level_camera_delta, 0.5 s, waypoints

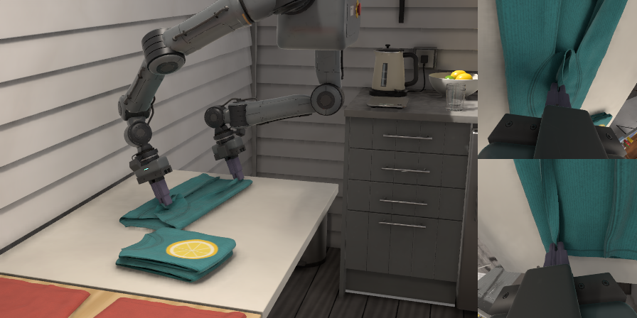R -7 617 2034, 32 93 -16, -83 36 42, 4. L -216 609 1767, 36 91 -18, 82 -40 -41, 3. Base. Camera 647, 0 26 96, 100 1 0

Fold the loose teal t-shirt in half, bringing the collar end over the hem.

R504498496510500520533 L504496496509500518554 B500500500
